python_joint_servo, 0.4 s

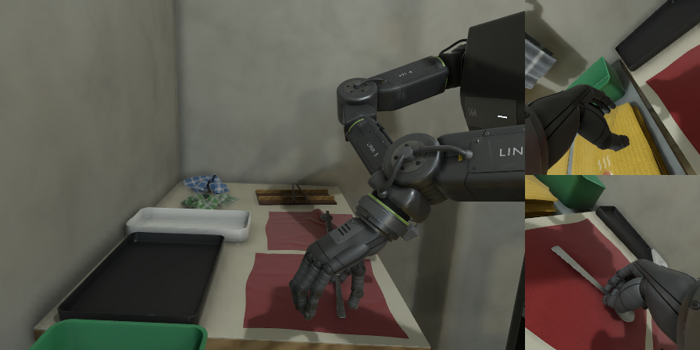R joints 74 -8 -122 91 32 -81 120, 413 115 16, 7 -3 -100, 100 2 7, 4, tips 14 33 104, 20 50 105, 5 48 105, -8 36 47, -19 35 43. L joints 31 77 -54 119 34 -56 65, 463 346 102, 0 0 -100, -98 -17 0, 50, tips 12 -8 104, 18 -71 106, 3 -71 105, -10 -71 102, -23 -73 92. Torso joints 820. Base. Camera 529 789 373, 5 -97 -24, -100 -6 2
right.servo_j([1.293, -0.138, -2.132, 1.590, 0.563, -1.409, 2.091])
right.gripper.move(0.004)
right.move_thumb(0.014, 0.033, 0.104)
right.move_index(0.020, 0.050, 0.105)
right.move_middle(0.005, 0.048, 0.105)
right.move_ring(-0.008, 0.036, 0.047)
right.move_little(-0.019, 0.035, 0.043)
left.servo_j([0.545, 1.337, -0.951, 2.078, 0.602, -0.986, 1.136])
left.gripper.move(0.050)
left.move_thumb(0.012, -0.008, 0.104)
left.move_index(0.018, -0.071, 0.106)
left.move_middle(0.003, -0.071, 0.105)
left.move_ring(-0.010, -0.071, 0.102)
left.move_little(-0.023, -0.073, 0.092)
torso.move(0.820)
base.move(0.000, 0.000, 0.000)

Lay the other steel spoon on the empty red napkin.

right.gripper.move(0.006)
right.move_thumb(0.014, 0.032, 0.104)
right.move_index(0.020, 0.051, 0.105)
right.move_middle(0.005, 0.049, 0.105)
right.move_little(-0.018, 0.035, 0.043)
left.move_middle(0.003, -0.070, 0.105)
